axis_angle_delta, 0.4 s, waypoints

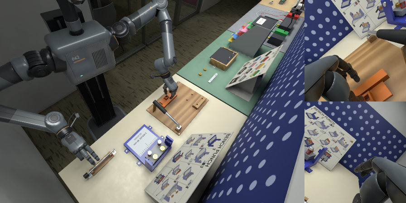R 480 -244 139, 49 8 -87, 86 13 49, 96, tips 17 -13 122, 29 106 123, 6 107 125, -13 40 67. L 408 349 63, 0 0 -100, -99 -14 0, 17, tips 17 -23 124, 26 -70 125, 6 -44 75, -13 -41 66. Base. Camera 821 -183 874, -44 40 -80, 64 77 4

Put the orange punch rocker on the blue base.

right position: -0.1 0.0 0.0; thumb: 0.0 0.0 0.0; index: 0.0 0.0 0.0; middle: 0.0 0.0 0.0; ring: 0.0 0.0 0.0
left position: 0.0 0.0 0.1; rotation: 0.54 -0.02 0.84 0.2; gripper: 2.1; thumb: 0.0 0.4 0.0; index: 0.0 -0.5 0.1; middle: 0.0 0.0 0.4; ring: 0.0 0.0 0.0
